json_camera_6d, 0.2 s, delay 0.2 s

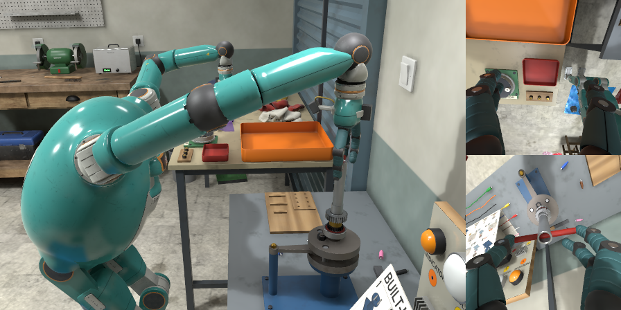R 239 16 891, 3 92 39, 45 -36 82, 85, tips 0 -54 146, 12 57 147, -12 38 147. L -24 -191 1695, 3 92 38, 1 38 -93, 126, tips 0 75 145, 12 -74 147, -12 -74 147. Base. Camera 726, -2 -92 -38
{"right": {"position": [0.239, 0.016, 0.891], "rotation": [-0.892, -0.151, 0.426, 0.451, -0.360, 0.817], "gripper": 0.085, "thumb": [0.000, -0.054, 0.146], "index": [0.012, 0.057, 0.147], "middle": [-0.012, 0.038, 0.147]}, "left": {"position": [-0.024, -0.191, 1.695], "rotation": [0.999, -0.033, -0.007, 0.006, 0.379, -0.925], "gripper": 0.126, "thumb": [0.000, 0.075, 0.145], "index": [0.012, -0.074, 0.147], "middle": [-0.012, -0.074, 0.147]}, "base": [0.000, 0.000, 0.000]}

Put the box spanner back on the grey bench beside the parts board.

{"right": {"position": [0.240, 0.016, 0.893], "rotation": [-0.891, -0.152, 0.427, 0.452, -0.363, 0.815], "gripper": 0.067, "thumb": [0.000, -0.038, 0.145], "index": [0.012, 0.036, 0.147], "middle": [-0.012, 0.034, 0.146]}, "left": {"position": [-0.024, -0.191, 1.695], "rotation": [0.999, -0.033, -0.007, 0.006, 0.379, -0.925], "gripper": 0.126, "thumb": [0.000, 0.075, 0.145], "index": [0.012, -0.074, 0.147], "middle": [-0.012, -0.074, 0.147]}, "base": [0.000, 0.000, 0.000]}
